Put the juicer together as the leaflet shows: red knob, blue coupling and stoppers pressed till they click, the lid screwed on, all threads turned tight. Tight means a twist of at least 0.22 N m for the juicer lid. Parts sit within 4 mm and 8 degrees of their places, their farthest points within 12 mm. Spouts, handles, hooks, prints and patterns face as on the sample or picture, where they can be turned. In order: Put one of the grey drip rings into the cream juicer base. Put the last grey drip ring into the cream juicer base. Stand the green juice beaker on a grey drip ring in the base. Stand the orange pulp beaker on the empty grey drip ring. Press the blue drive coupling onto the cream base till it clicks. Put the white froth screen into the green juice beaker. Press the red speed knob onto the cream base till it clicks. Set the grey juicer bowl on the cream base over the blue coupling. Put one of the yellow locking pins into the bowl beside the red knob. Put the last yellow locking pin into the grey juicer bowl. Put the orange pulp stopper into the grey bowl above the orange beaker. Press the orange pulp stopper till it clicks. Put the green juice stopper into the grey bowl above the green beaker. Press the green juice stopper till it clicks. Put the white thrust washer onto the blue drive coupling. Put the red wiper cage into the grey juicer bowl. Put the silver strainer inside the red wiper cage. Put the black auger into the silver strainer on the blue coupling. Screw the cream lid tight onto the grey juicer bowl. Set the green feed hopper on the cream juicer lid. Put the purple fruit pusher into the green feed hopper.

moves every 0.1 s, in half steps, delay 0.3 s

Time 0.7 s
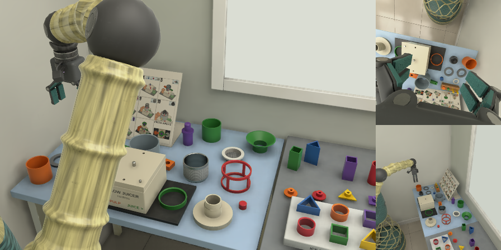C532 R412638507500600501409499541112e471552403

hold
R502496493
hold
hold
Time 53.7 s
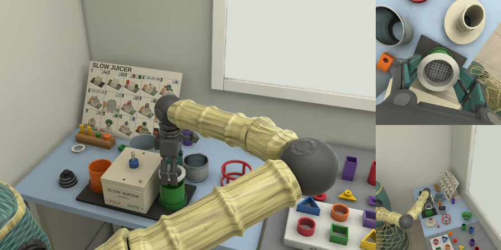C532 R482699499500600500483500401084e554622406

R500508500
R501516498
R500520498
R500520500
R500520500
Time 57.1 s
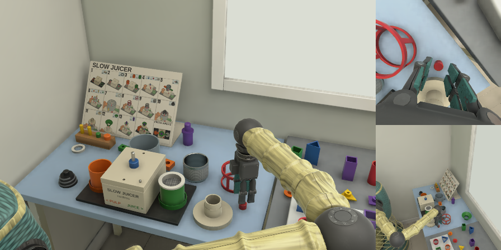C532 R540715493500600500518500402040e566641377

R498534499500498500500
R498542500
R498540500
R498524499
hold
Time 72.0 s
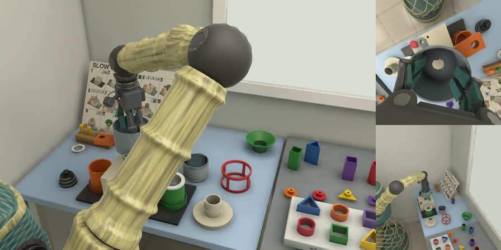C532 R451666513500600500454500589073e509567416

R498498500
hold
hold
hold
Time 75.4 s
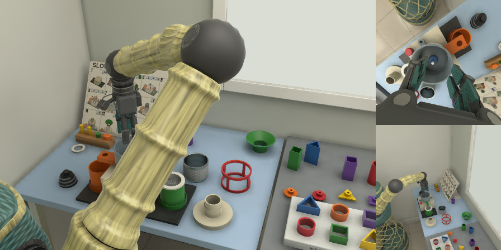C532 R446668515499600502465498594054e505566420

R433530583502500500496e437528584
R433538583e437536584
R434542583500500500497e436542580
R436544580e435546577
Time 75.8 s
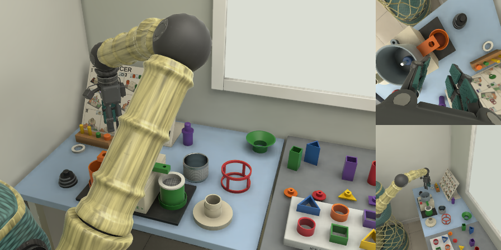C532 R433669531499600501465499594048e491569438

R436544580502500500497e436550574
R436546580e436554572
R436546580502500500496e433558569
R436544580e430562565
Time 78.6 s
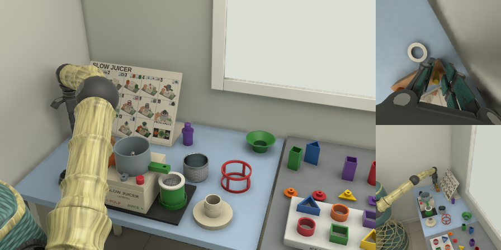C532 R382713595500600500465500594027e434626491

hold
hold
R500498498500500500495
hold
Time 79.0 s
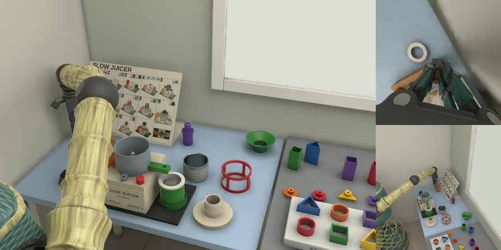C532 R382713595500600500465500594014e434626491

hold
R500500500
hold
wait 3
R500480500
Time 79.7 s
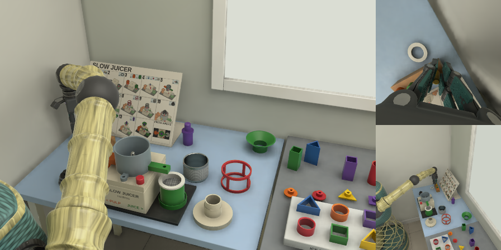C532 R382713595500600500465500594014e434626491

R500456500
R501424498e506468490
R505406488e513452484
R520408466500494500500e538426472
R535426435498486500500
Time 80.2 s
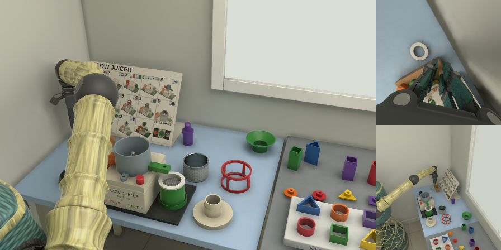C532 R382707595500600500465500594014e434623490

R547440418498482500500
R552450412498482500500
R551454410498482500500e585422443
R551454409498482500500e584432441
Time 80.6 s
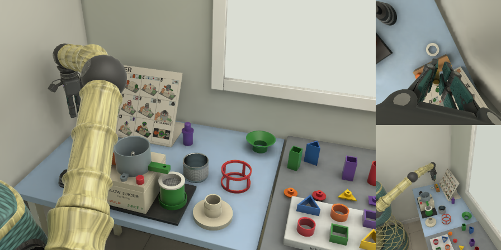C532 R388689586500600501459499591014e442608484

R553454408496482501500e579438438
R551456409496482501500e577442437
R551456409498480499500e574448434
R551456409498480499500e573452430
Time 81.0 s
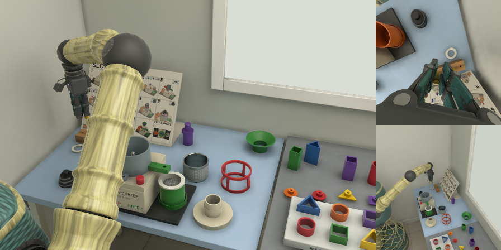C532 R399679566500600501447499585014e460590471

R551454409498482500500e572458428
R553454410498482500500e572462426
R551456410498482499500e569470424
R551456409498482499500e569474423
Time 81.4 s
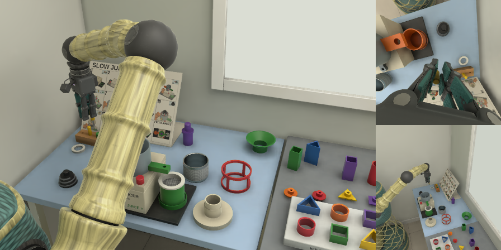C532 R409669547500600501436499577014e476578456

R551458409498482500500e570478420
R553462408496482501500e570484420
R554470406496480499500e570492418
R556478403498480499500e571498416
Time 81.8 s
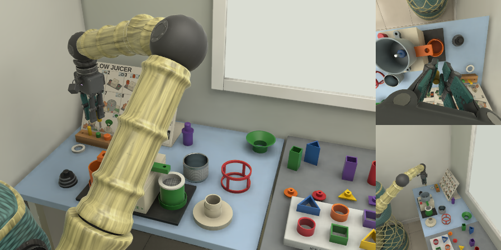C532 R420660527500600501426499568014e491570439

R555490401498482500500e573504415
R556502403498480500500e572512420
R550532413498478499500e569524437
R541562428498476499500e560534460
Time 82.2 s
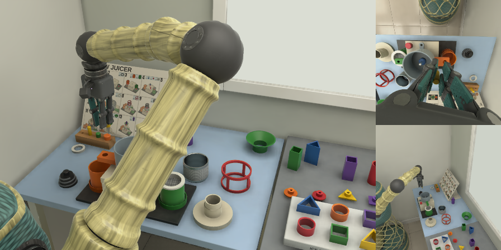C532 R432654507500600501418499557014e507568421

R525588454498478500500e544538493
R511598479498480500500e526536522
R501582496498486500500e510526531
R498556500500492500500e504518524
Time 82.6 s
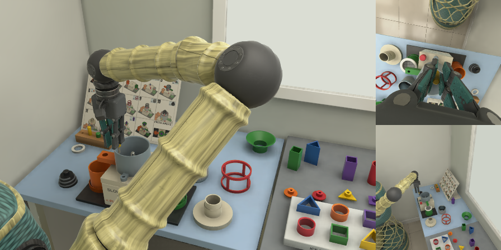C532 R441660491500600501410500544014e521572407

R500526498
R500506498500498500500
hold
hold
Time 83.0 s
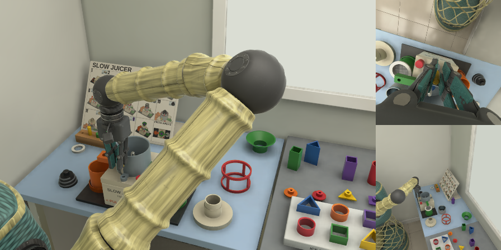C532 R443678489500600500406500534014e525578412

R500508502
R501518504
R499528504
R499532502
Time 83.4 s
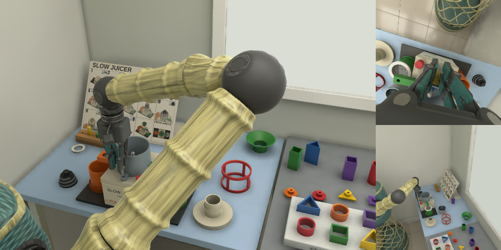C532 R443678488500600500406500534014e525579412

R500532500e502510514
R500528500502500500500e503512514
R500518500
hold
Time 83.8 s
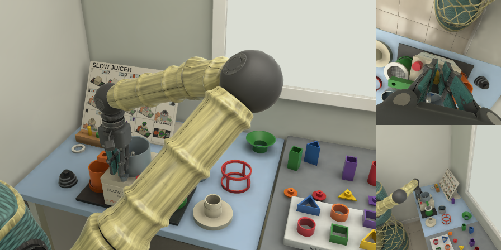C532 R443685489500600499406500534014e524579415

hold
hold
R500500500500500500510
hold
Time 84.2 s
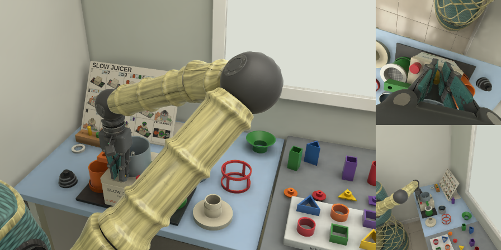C532 R443688489500600500406500534014e525581417

hold
hold
hold
hold
R500480500
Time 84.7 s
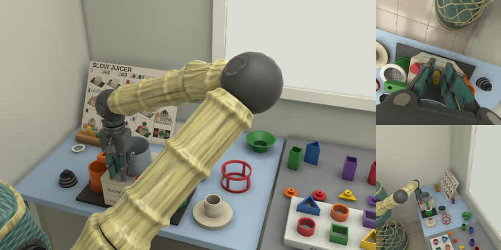C532 R443688489500600500406500534024e525581417

R500458500
R498430500e501484471
R497410503e500482467
R494408516498492500500e493482481
R484422533498484500500e483486504
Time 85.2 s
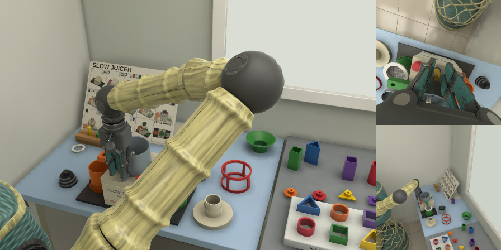C532 R443684489500600500406500534024e525579414

R469454564500480500500e468494545
R458488587500480498500e456502579
R453506599500480500500e450510593
R451514599500480500500e449516591
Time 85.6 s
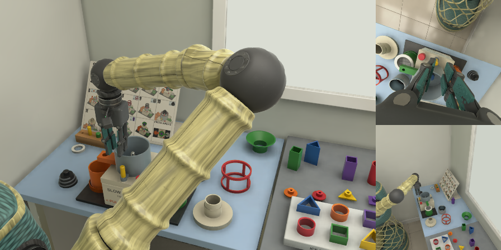C532 R441665492499600500404499528024e523576410

R454520596500478500500e449522591
R454528596502478500500e449528590
R454536596502480501500e450534585
R455542592502480501500e449540583
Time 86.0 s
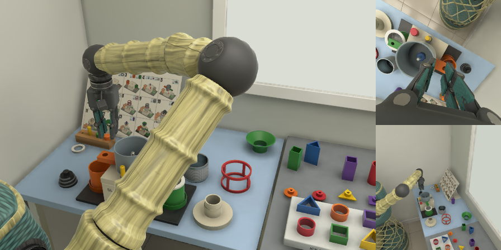C532 R432664512500600499401500514024e513578428

R457546591502478500500e449544581
R457546591502478500500e448546579
R455546592502480500500e445550576
R455546590502480501500e444552572
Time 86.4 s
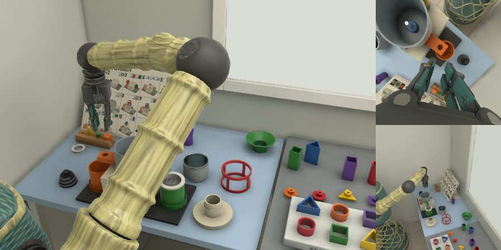C532 R423671532500600499400500498024e502585447

R457546589502480501500e441554569
R457546591502478500500e437558568
R455548592502478500500e434562564
R455546590502480500500e430564559
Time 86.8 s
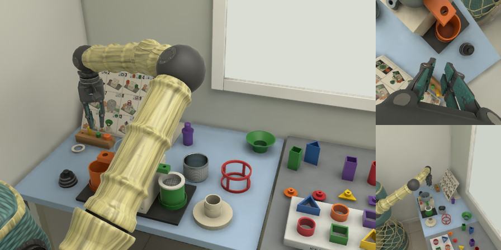C532 R414680552500600499402500483024e490595464

R457546589502480500500e426568556
R457546591502478500500e421572553
R457546591502478501500e416574550
R458544585502480501503e412574543
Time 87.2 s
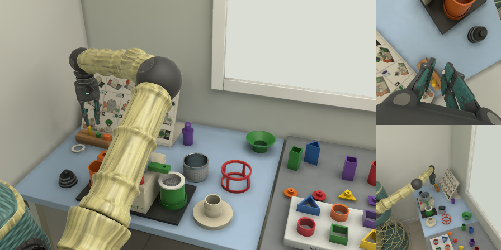C532 R404689571500600499405500468024e476608478

R467534564504486499500e425560531
R478524543504490499500
R489510521
R498504507
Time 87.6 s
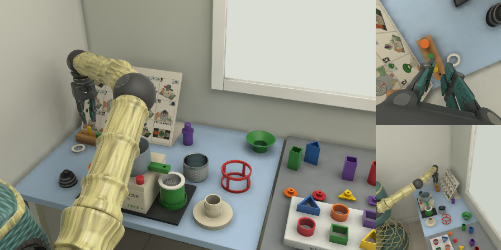C532 R396698590499600499412498453024e457625489

hold
hold
hold
hold
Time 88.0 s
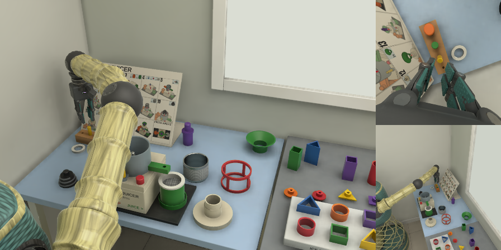C532 R393701596499600500414499450027e450630491

R500510500
R500524500
R500540500
R500550500
R500544498
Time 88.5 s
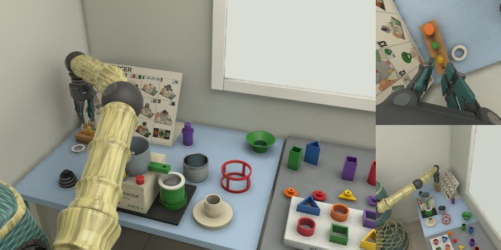C532 R393702596500600500414500450027e450630491

R501530498
R502512500
hold
hold
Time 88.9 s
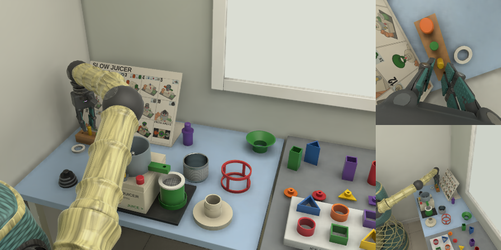C532 R393712596500600500414500450027e450634492

R498500500500500500482
hold
hold
hold
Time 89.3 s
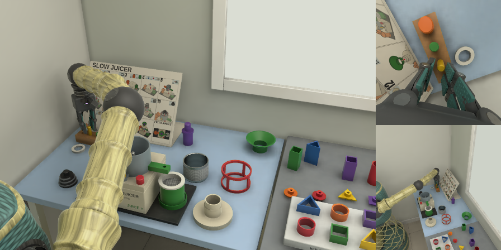C532 R393713596500600500414500450027e451635493

hold
R500500500500500500495
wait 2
R500482498e506496499
R501462498
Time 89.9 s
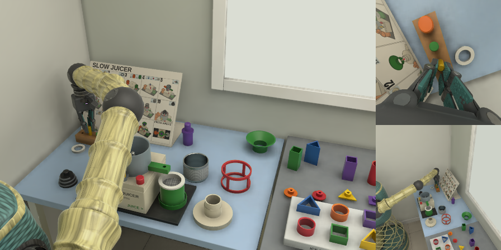C532 R393713596500600500414500450014e450635493

R507436494
R513420486500504500500
R535430466500514498500e551442475
R557452442498524500500
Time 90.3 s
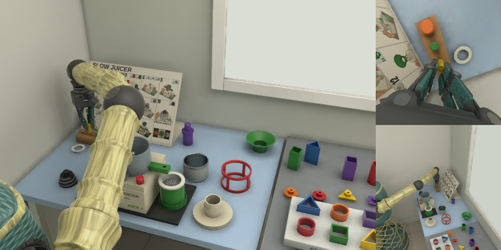C532 R393708596499600500414500450014e451634492

R571468432498526500500
R572470428498528500500e595440453
R568470429498528500500e590446450
R571470430498528500500e583448446
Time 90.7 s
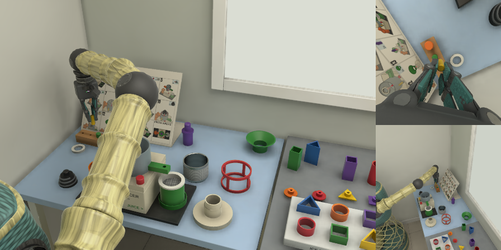C532 R402695587500600501408500460014e462621487

R574472427498528500500e578450443
R572472428498528500500e575454439
R570470428498528499500e571456439
R571472430498526499500e567458438
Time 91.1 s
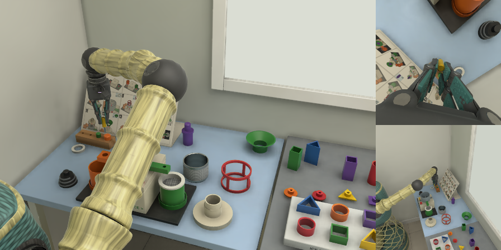C532 R417689572500600501402500480014e481608476

R571472430498528500500e566460434
R570470428498528500500e563464430
R572472428498528499500e560466427
R572478428498528499500e557470425
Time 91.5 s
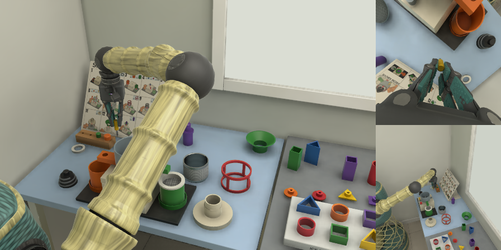C532 R432683557500600501400500500014e497598462

R571490430498528500500e556478428
R568498433498526500500e553484431
R553504447498520499500e540490448
R533506467498514499500
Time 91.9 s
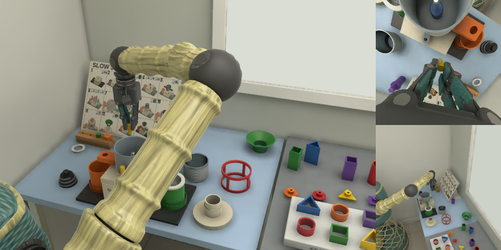C532 R447677542500600501402500521014e510591446

R515506486
R505504495
hold
hold
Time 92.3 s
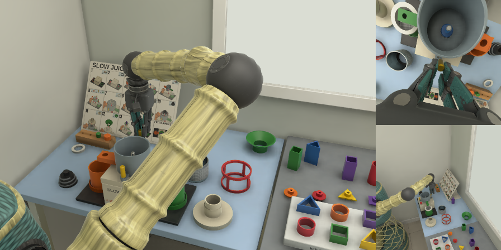C532 R457678532500600500406500534014e519588435

R500508500
R500518500
R500528500
R500532500
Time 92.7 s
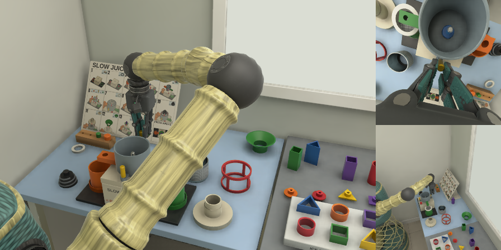C532 R458678531500600500406500534014e520588434

R500532498
R500526498e505514505
R500516500
hold
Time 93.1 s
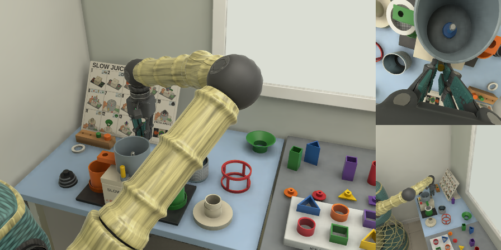C532 R458685531500600499406500534014e520590436

hold
hold
R500500498500500500511
hold
hold
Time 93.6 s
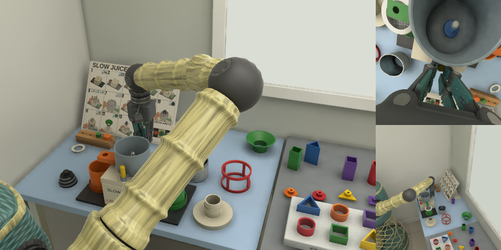C532 R458688532500600500406500534014e520592437

hold
hold
hold
R498480500
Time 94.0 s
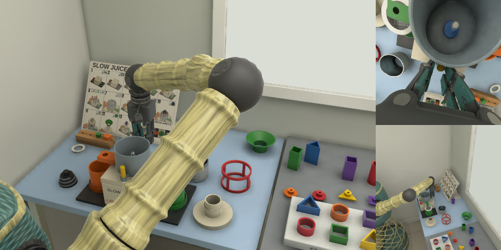C532 R458688531500600500406500534025e520592436

R498462500
R495444505502492500500e499486488
R490440511500482500500e497492497
R477462531500472500500
R459488550500466500505
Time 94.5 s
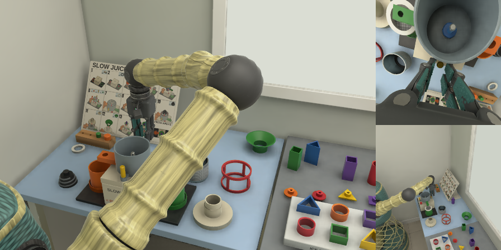C532 R458682531500600500406500533025e520590435

R451506558500462500500
R452510556500462500500e467528558
R456518553500462500500e469534557
R460526552500462500504e469534555
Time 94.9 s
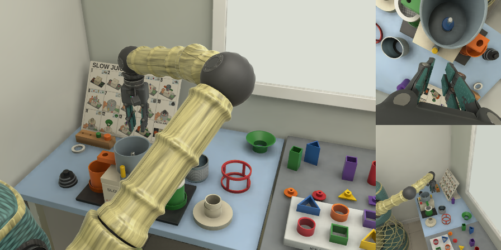C532 R451675539500600500401500512030e516590439

R458534552502462500500e468534554
R459538550502462500500e468536552
R459538548500462502500e468540552
R459538548500464502503e467540548
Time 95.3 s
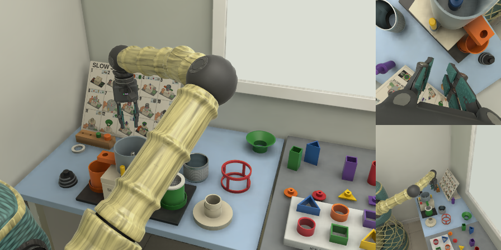C532 R442680551500600499401500483034e509596452

R459538548502464500500e464540546
R459538548502462500500
R459538550502462500500
R461540549502462501505
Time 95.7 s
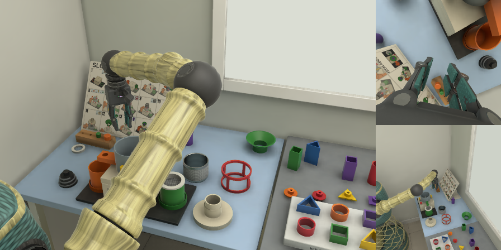C532 R434688561500600499410500456037e501605463

R459538548500462502500e459546541
R460538547500462500500e457550542
R459538550502464500500e452548539
R459538548502464500500e451546535
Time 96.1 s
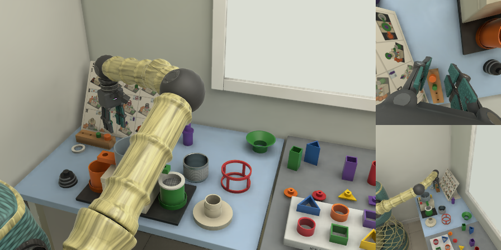C532 R425697572500600500426500433042e492614473

R467530539502470500500
R476522529502476500500
R487512516
hold
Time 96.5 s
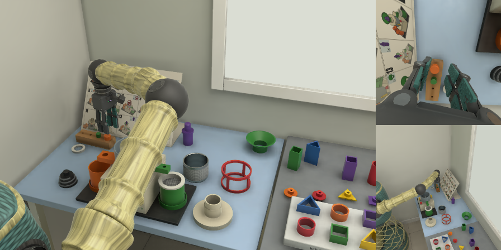C532 R416705582500600499447499415042e482625482

hold
hold
hold
R500518500
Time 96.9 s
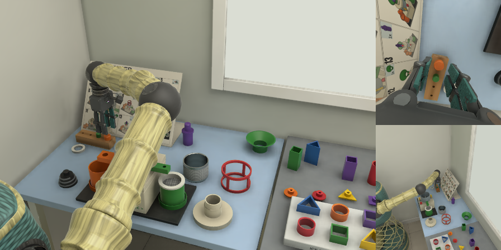C532 R414707585500600500454500411042e477628485

R500534498
R500544498
R500538498500498500500e505524505
R500524498
